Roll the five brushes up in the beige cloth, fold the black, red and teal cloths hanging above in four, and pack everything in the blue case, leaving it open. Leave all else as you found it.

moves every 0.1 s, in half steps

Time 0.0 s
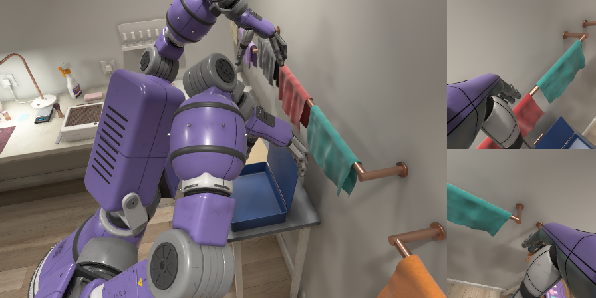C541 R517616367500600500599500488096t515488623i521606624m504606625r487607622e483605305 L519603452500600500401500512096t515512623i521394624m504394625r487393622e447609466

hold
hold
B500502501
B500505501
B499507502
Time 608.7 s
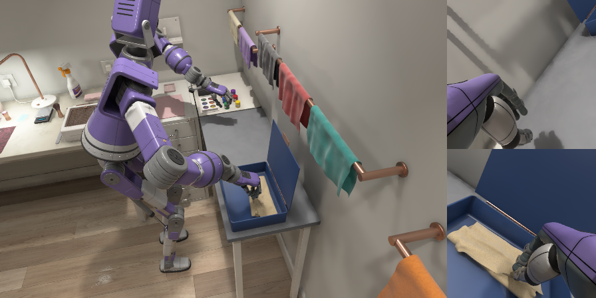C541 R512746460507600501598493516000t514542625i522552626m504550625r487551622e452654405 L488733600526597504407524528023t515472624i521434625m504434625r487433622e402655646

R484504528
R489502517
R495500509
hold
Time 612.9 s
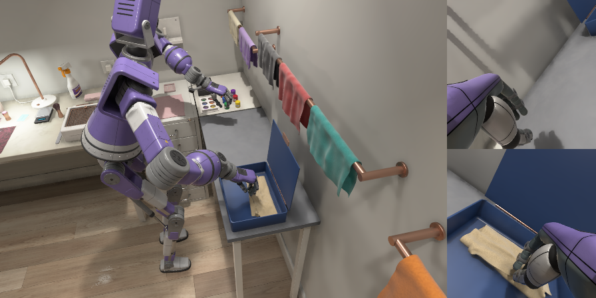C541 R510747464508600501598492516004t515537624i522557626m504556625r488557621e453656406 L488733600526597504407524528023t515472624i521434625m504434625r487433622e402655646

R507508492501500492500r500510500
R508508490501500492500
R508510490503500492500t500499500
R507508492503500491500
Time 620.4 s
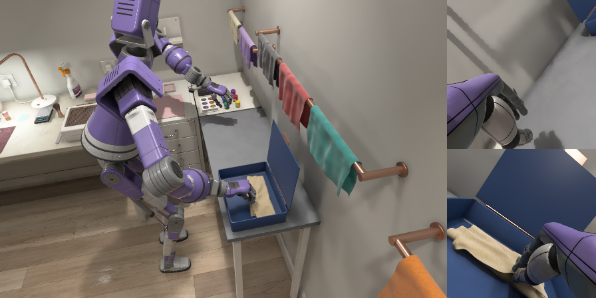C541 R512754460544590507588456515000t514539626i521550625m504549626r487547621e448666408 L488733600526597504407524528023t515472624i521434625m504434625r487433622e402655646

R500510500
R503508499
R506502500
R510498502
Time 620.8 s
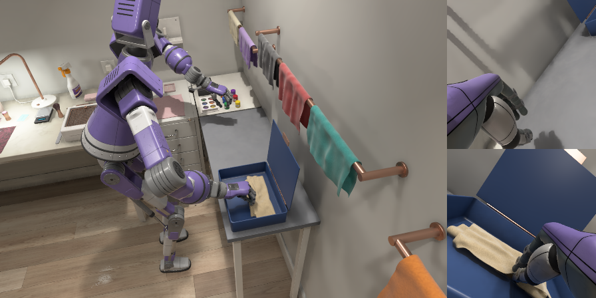C541 R512755460545589508588455514000t514539626i521550625m504549626r487547621e449667408 L488733600526597504407524528023t515472624i521434625m504434625r487433622e402655646

R512498502
R512498502
R510500502
R510500502
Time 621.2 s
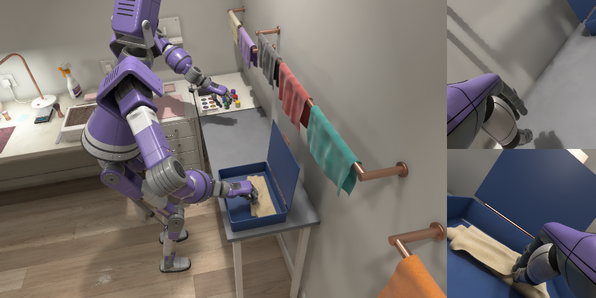C541 R514755460545589507588455514000t514539626i521550625m504549626r487547621e450667409 L488733600526597504407524528023t515472624i521434625m504434625r487433622e402655646

R512500502
R512498502
R512498502
R512500502
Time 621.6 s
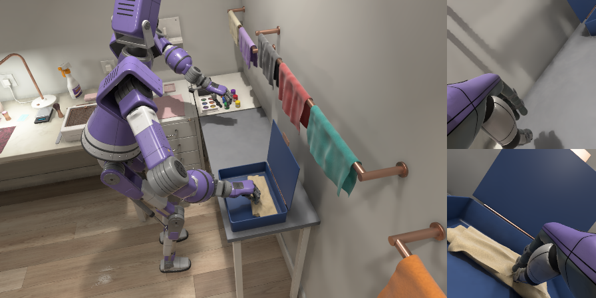C541 R517755461545589508588455514000t514539626i521550625m504549626r487547621e450667409 L488733600526597504407524528023t515472624i521434625m504434625r487433622e402655646

R512502502
R510502502
R510500502
R510498502
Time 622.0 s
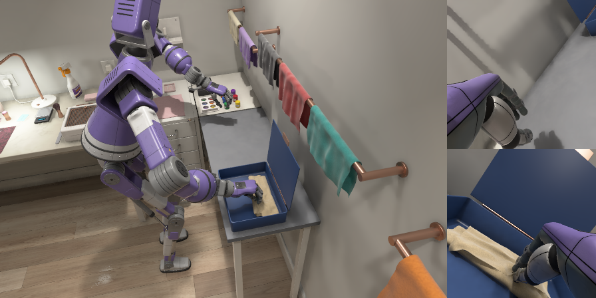C541 R519755461545589507588455514000t514539626i521550625m504549626r487547621e451668410 L488733600526597504407524528023t515472624i521434625m504434625r487433622e402655646

R509494503
R508488503
R506482502
R504480499
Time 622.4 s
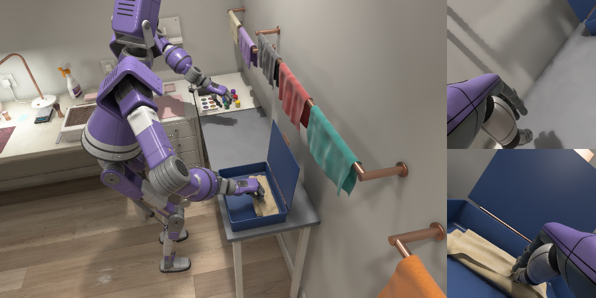C541 R521753462544589508588455514000t514539626i521550625m504549626r487547621e452667409 L488733600526597504407524528023t515472624i521434625m504434625r487433622e402655646

R504482499
R503488499
R502494501
hold
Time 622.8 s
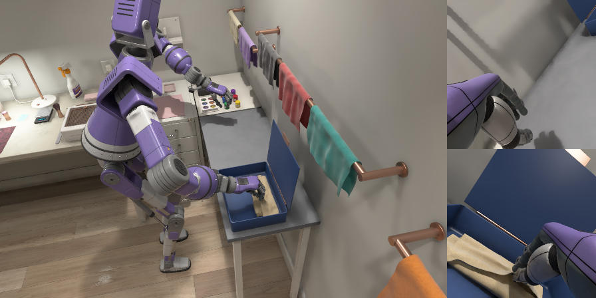C541 R521750461545589508588455514000t514539626i521550625m504549626r487547621e451665409 L488733600526597504407524528023t515472624i521434625m504434625r487433622e402655646

R500500500
hold
hold
hold
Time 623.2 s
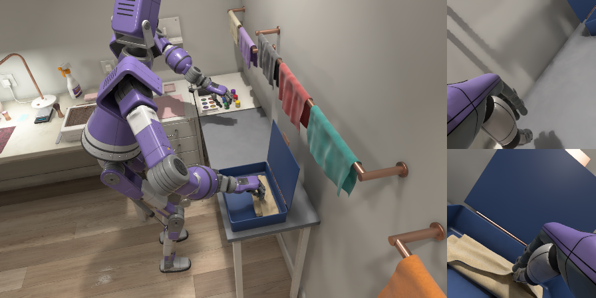C541 R521750461545589508588455514000t514539626i521550625m504549626r487547621e451665409 L488733600526597504407524528023t515472624i521434625m504434625r487433622e402655646

R496502499
R492504499
R486506497
R482506498
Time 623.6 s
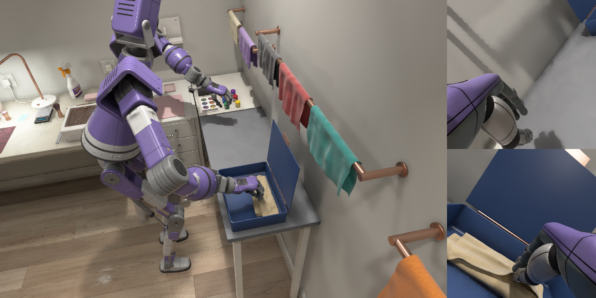C541 R520751461545589508588455514000t514539626i521550625m504549626r487547621e451665408 L488733600526597504407524528023t515472624i521434625m504434625r487433622e402655646

R478508496
R478508496
R482510496
R488512498
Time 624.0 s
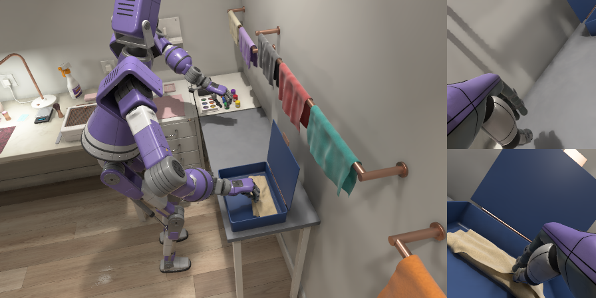C541 R516752460545589508588455514000t514539626i521550625m504549626r487547621e449666408 L488733600526597504407524528023t515472624i521434625m504434625r487433622e402655646

R492514499
R496512501
R498510499e509504505
R502508501
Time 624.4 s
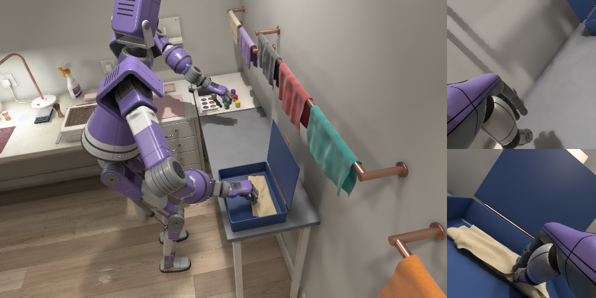C541 R514755460545589507588455514000t514539626i521550625m504549626r487547621e450667409 L488733600526597504407524528023t515472624i521434625m504434625r487433622e402655646

R508502503
R510500502
R512498502
R512498502
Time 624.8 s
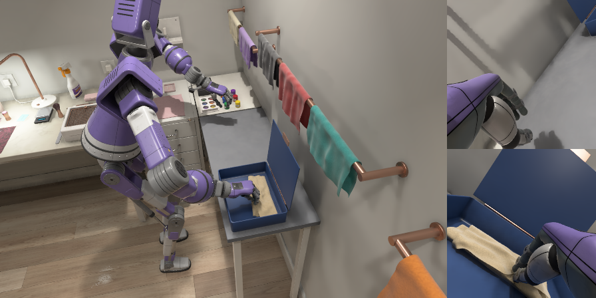C541 R516755461545589508588455514000t514539626i521550625m504549626r487547621e451667409 L488733600526597504407524528023t515472624i521434625m504434625r487433622e402655646

R512498502
R511500500
R512500502
R512500502
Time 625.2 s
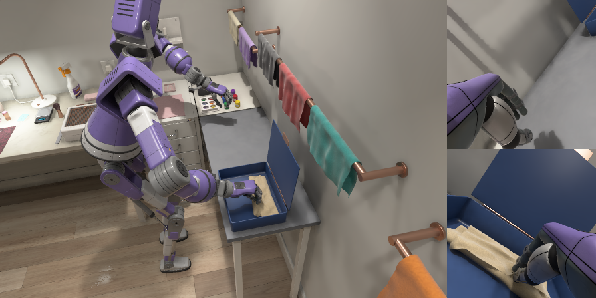C541 R518755461545589507588455514000t514539626i521550625m504549626r487547621e451668410 L488733600526597504407524528023t515472624i521434625m504434625r487433622e402655646

R512500502
R512500502
R512500502
R512500502
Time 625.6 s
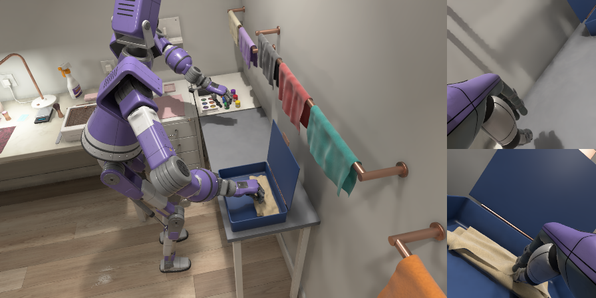C541 R521755461545589508588455514000t514539626i521550625m504549626r487547621e452668410 L488733600526597504407524528023t515472624i521434625m504434625r487433622e402655646

R512500502
R512500502
R512498502
R510496502
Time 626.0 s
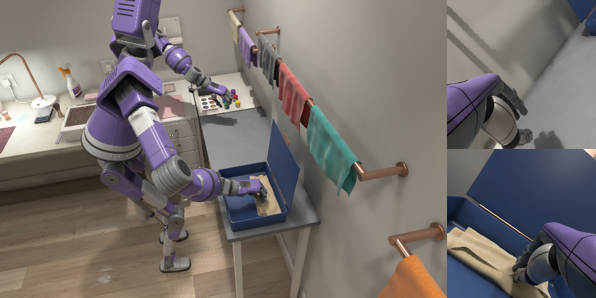C541 R523755462545589508588455514000t514539626i521550625m504549626r487547621e453668411 L488733600526597504407524528023t515472624i521434625m504434625r487433622e402655646

R506492500
R504488499
R502488501
R500490500
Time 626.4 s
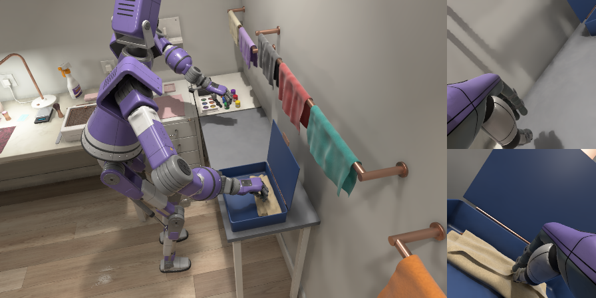C541 R524753462545589507588455514000t514539626i521550625m504549626r487547621e453667411 L488733600526597504407524528023t515472624i521434625m504434625r487433622e402655646

R500494500
hold
hold
hold
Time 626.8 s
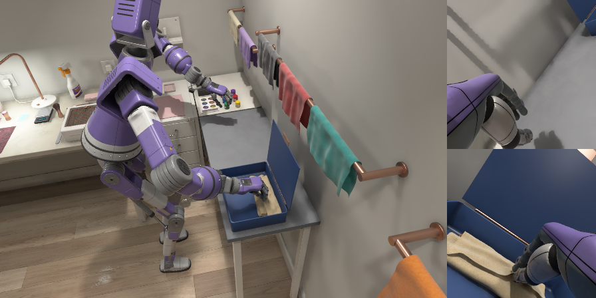C541 R524752462545589507588455514000t514539626i521550625m504549626r487547621e453667410 L488733600526597504407524528023t515472624i521434625m504434625r487433622e402655646

R497500501
R494500500499500502500
R490500498499500504500
R485500499498500506500
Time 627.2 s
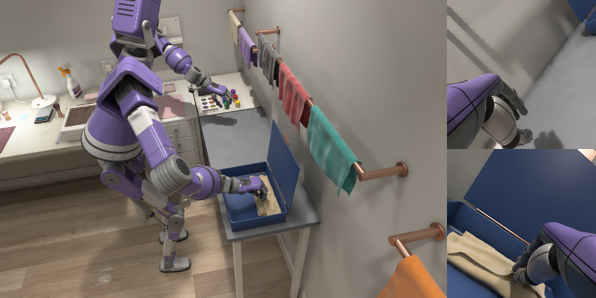C541 R523752462544590507589456514000t514539626i521550625m504549626r487547621e453667410 L488733600526597504407524528023t515472624i521434625m504434625r487433622e402655646

R484502498500500506500
R482502498499500508500
R482502498499500508500
R484500498498500506500
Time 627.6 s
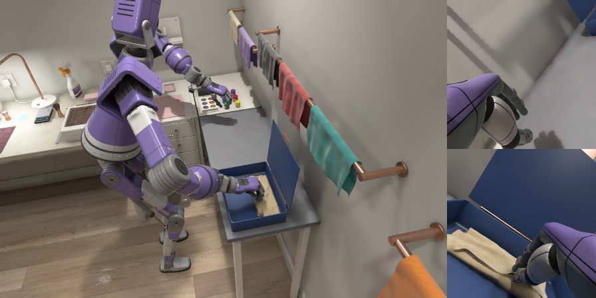C541 R519752462539592507591461515000t514539626i521550625m504549626r487547621e452665409 L488733600526597504407524528023t515472624i521434625m504434625r487433622e402655646

R485502499499500504500
R485504499
R486506497
R486508497
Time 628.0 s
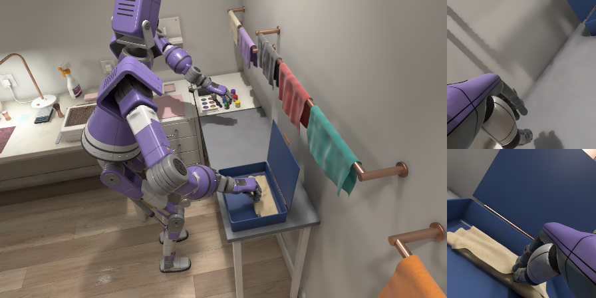C541 R517753461537593506591462515000t514539626i521550625m504549626r487547621e451665408 L488733600526597504407524528023t515472624i521434625m504434625r487433622e402655646

R488508498
R490508498
R492508499
R494510500
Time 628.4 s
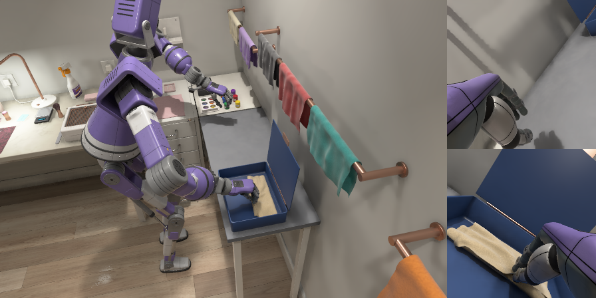C541 R515754461537593506591462515000t514539626i521550625m504549626r487547621e450665408 L488733600526597504407524528023t515472624i521434625m504434625r487433622e402655646

R496510501
R498510499
R498508499
hold
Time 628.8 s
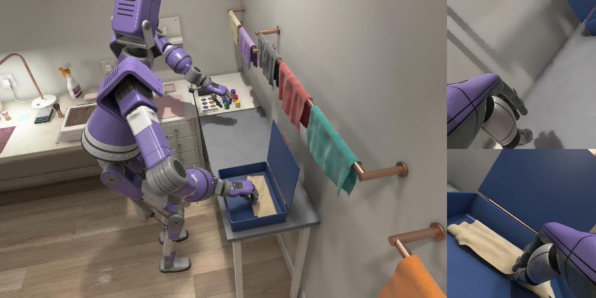C541 R514756461537593506591462515000t514539626i521550625m504549626r487547621e450667409 L488733600526597504407524528023t515472624i521434625m504434625r487433622e402655646

R499502502
hold
hold
hold
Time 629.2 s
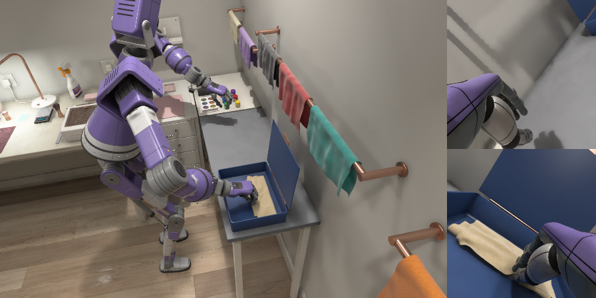C541 R514757461537593506591462515000t514539626i521550625m504549626r487547621e450667409 L488733600526597504407524528023t515472624i521434625m504434625r487433622e402655646

hold
hold
hold
hold
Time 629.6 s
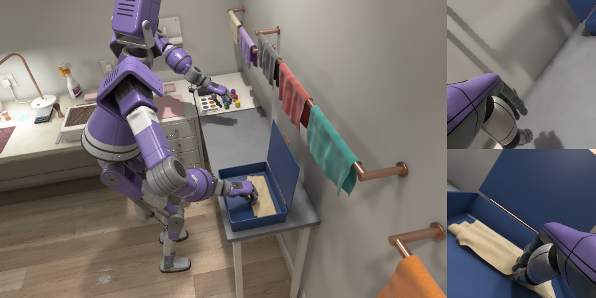C541 R514757461537593506591462515000t514539626i521550625m504549626r487547621e450667409 L488733600526597504407524528023t515472624i521434625m504434625r487433622e402655646

hold
hold
hold
hold
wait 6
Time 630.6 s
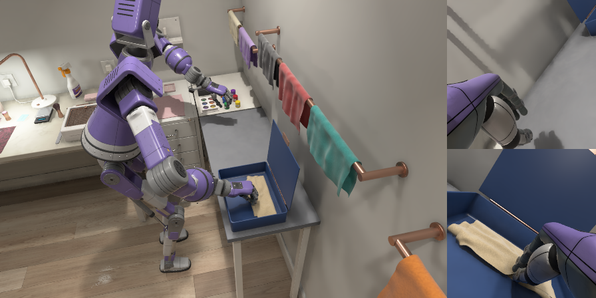C541 R514757461537593506591462515000t514539626i521550625m504549626r487547621e450667409 L488733600526597504407524528023t515472624i521434625m504434625r487433622e402655646

hold
hold
hold
hold
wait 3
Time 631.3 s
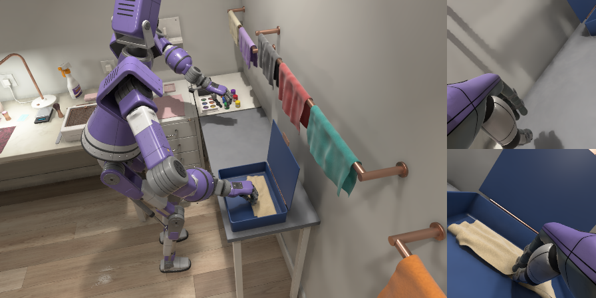C541 R514757461537593506591462515000t514539626i521550625m504549626r487547621e450667409 L488733600526597504407524528023t515472624i521434625m504434625r487433622e402655646

hold
hold
hold
hold
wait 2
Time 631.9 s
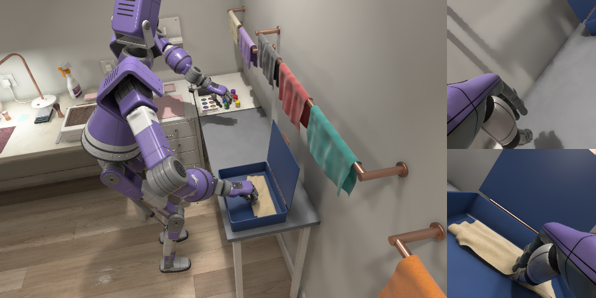C541 R514757461537593506591462515000t514539626i521550625m504549626r487547621e450667409 L488733600526597504407524528023t515472624i521434625m504434625r487433622e402655646

hold
hold
hold
hold
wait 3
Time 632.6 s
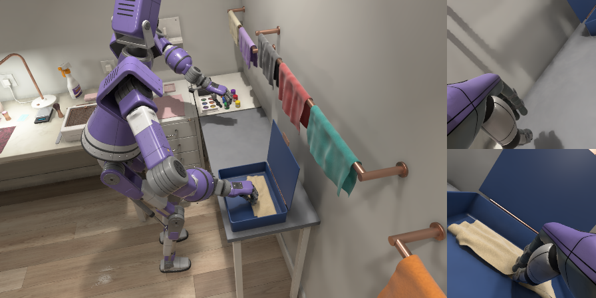C541 R514757461537593506591462515000t514539626i521550625m504549626r487547621e450667409 L488733600526597504407524528023t515472624i521434625m504434625r487433622e402655646

hold
hold
hold
hold
hold
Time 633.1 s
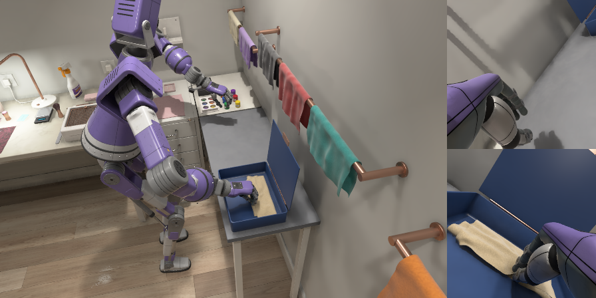C541 R514757461537593506591462515000t514539626i521550625m504549626r487547621e450667409 L488733600526597504407524528023t515472624i521434625m504434625r487433622e402655646

hold
hold
hold
hold
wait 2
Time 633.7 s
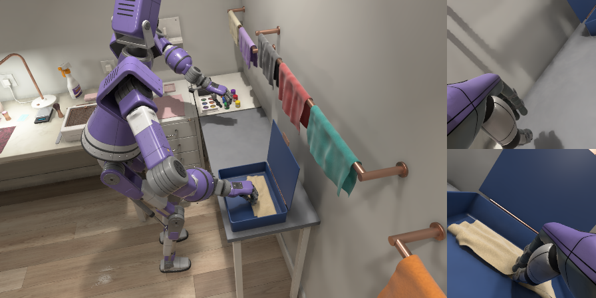C541 R514757461537593506591462515000t514539626i521550625m504549626r487547621e450667409 L488733600526597504407524528023t515472624i521434625m504434625r487433622e402655646

hold
hold
hold
hold
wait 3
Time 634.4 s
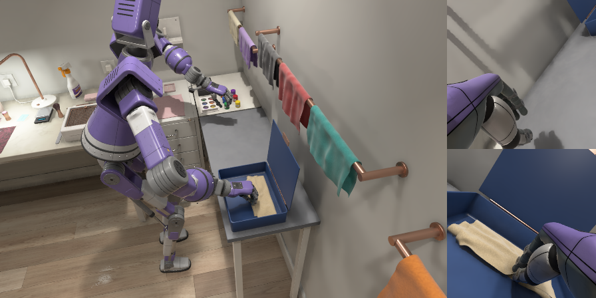C541 R514757461537593506591462515000t514539626i521550625m504549626r487547621e450667409 L488733600526597504407524528023t515472624i521434625m504434625r487433622e402655646

hold
hold
hold
hold
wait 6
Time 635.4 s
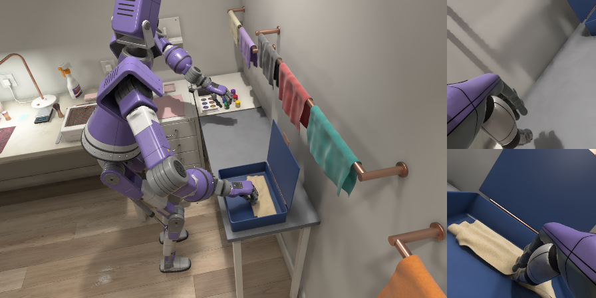C541 R514757461537593506591462515000t514539626i521550625m504549626r487547621e450667409 L488733600526597504407524528023t515472624i521434625m504434625r487433622e402655646

hold
hold
hold
hold
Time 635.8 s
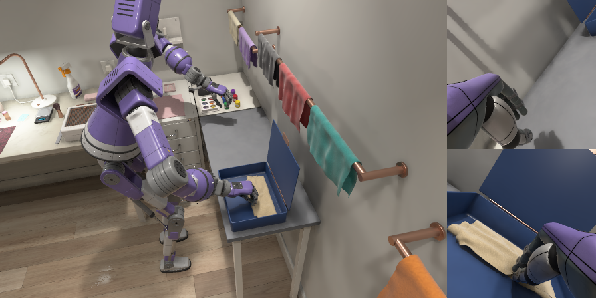C541 R514757461537593506591462515000t514539626i521550625m504549626r487547621e450667409 L488733600526597504407524528023t515472624i521434625m504434625r487433622e402655646

hold
hold
hold
hold
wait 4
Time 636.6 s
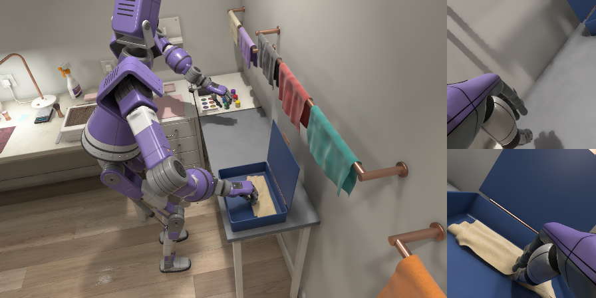C541 R514757461537593506591462515000t514539626i521550625m504549626r487547621e450667409 L488733600526597504407524528023t515472624i521434625m504434625r487433622e402655646

hold
hold
hold
hold
hold
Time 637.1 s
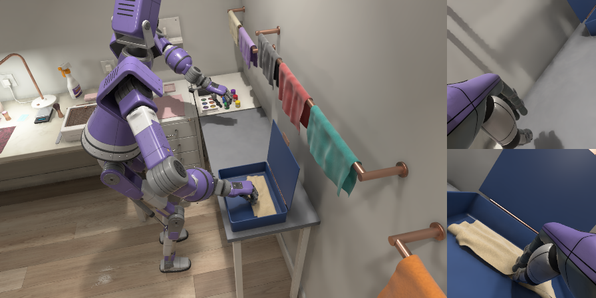C541 R514757461537593506591462515000t514539626i521550625m504549626r487547621e450667409 L488733600526597504407524528023t515472624i521434625m504434625r487433622e402655646

hold
hold
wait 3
R499500497501500498500e504496501
R495500496502500494500
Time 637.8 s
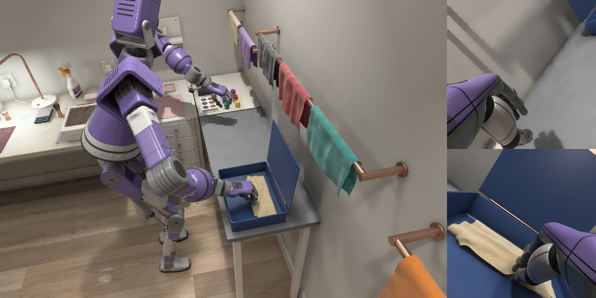C541 R513757461538592506591462515000t514539626i521550625m504549626r487547621e450667409 L488733600526597504407524528023t515472624i521434625m504434625r487433622e402655646

R495498496502500490500
R492500497502500488500
R499496497502500490500
R503494499
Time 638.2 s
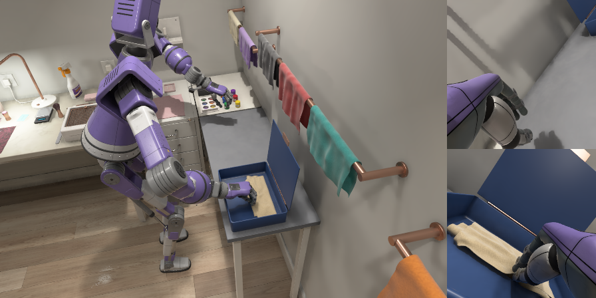C541 R513756460544589507588455514000t514539626i521550625m504549626r487547621e450668409 L488733600526597504407524528023t515472624i521434625m504434625r487433622e402655646

R509494499
R511496500
R512498502
R512498502
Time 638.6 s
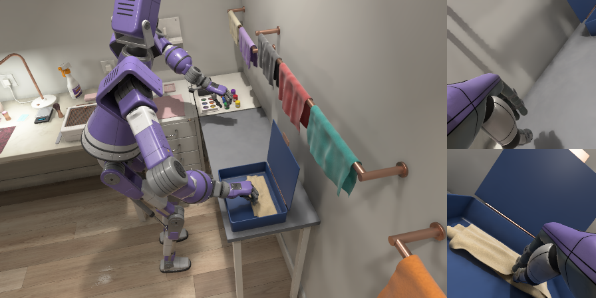C541 R515755460545589507588455514000t514539626i521550625m504549626r487547621e450667409 L488733600526597504407524528023t515472624i521434625m504434625r487433622e402655646

R512498502
R512498502
R512498502
R510498502
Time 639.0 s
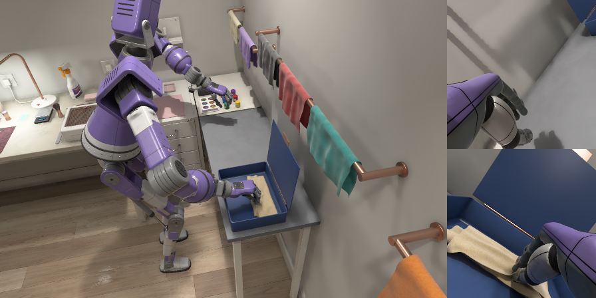C541 R517755461545589507588455514000t514539626i521550625m504549626r487547621e451668409 L488733600526597504407524528023t515472624i521434625m504434625r487433622e402655646

R510498502
R512498502
R512500502
R512500502
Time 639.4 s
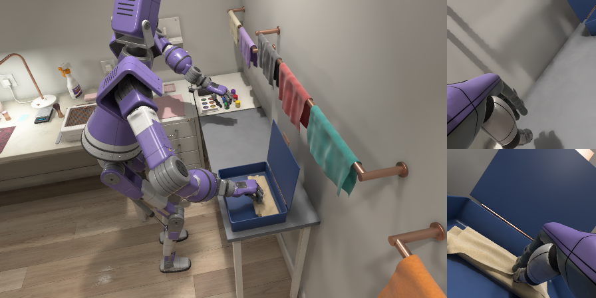C541 R520755461545589507588455514000t514539626i521550625m504549626r487547621e452668410 L488733600526597504407524528023t515472624i521434625m504434625r487433622e402655646

R509498503
R511494504
R511490504
R512484502
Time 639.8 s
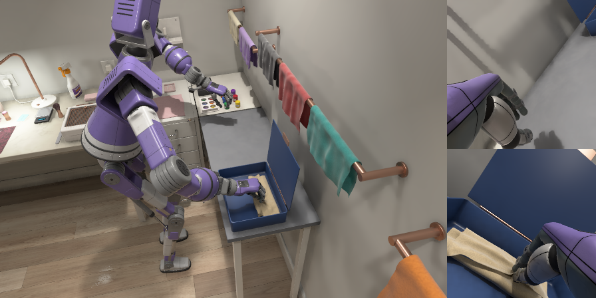C541 R522754462544589507588455514000t514539626i521550625m504549626r487547621e452668410 L488733600526597504407524528023t515472624i521434625m504434625r487433622e402655646

R512482502
R511480504
R509480505
R506478502
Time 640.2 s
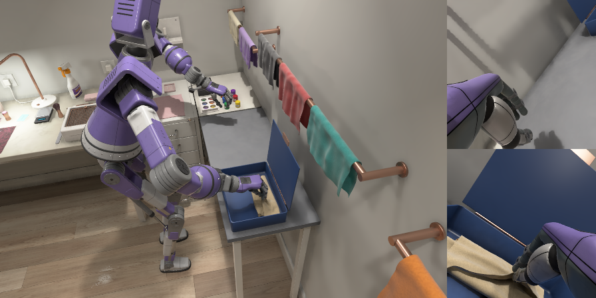C541 R524750463545589507588455514000t514539626i521550625m504549626r487547621e452666410 L488733600526597504407524528023t515472624i521434625m504434625r487433622e402655646

R504478501
R501478503
R501478503
R501478503
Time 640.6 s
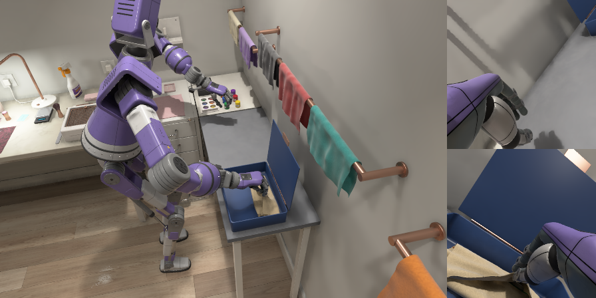C541 R524746463544589507588455514000t514539626i521550625m504549626r487547621e452663408 L488733600526597504407524528023t515472624i521434625m504434625r487433622e402655646

R502482501
R501488503
hold
hold
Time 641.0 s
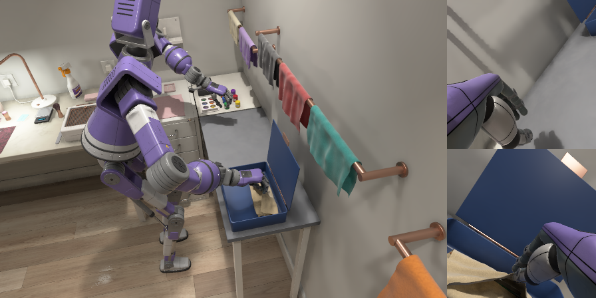C541 R525742463545589507588455514000t514539626i521550625m504549626r487547621e451662408 L488733600526597504407524528023t515472624i521434625m504434625r487433622e402655646

hold
hold
hold
hold
